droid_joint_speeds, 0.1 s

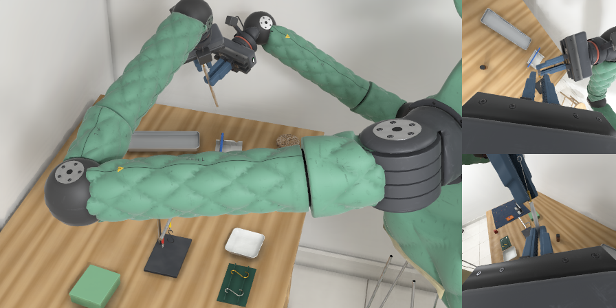R joints 40 14 -34 97 -87 76 -51, 753 118 1129, -18 93 -33, 98 20 1, 7. L joints 75 53 -69 119 78 -73 47, 740 151 1191, 32 -39 -87, -35 -90 27, 14. Torso joints 808. Camera -389 1003 2053, 60 -50 -63, -63 -78 3

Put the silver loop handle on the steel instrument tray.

[0.00, 0.00, 0.00, 0.00, 0.00, 0.00, 0.00, 1.00, 0.05, -0.21, 0.01, -0.03, -0.22, -0.58, 2.03, 0.87, 0.000]
